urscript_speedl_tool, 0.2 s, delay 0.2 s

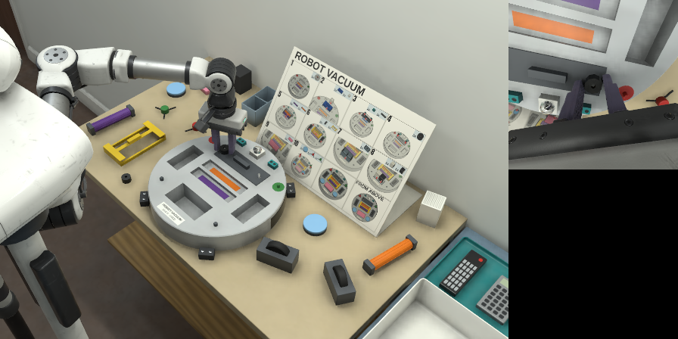R -79 1028 1078, 0 100 0, -94 0 35, 29. Base. Camera 1906, 0 72 70, 100 0 0

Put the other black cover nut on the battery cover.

speedl(in_tool([0.007, 0.011, -0.083, 0.00, 0.00, -0.06]), a=5)
rq_move(187)
set_base([0.000, 0.000, 0.00])
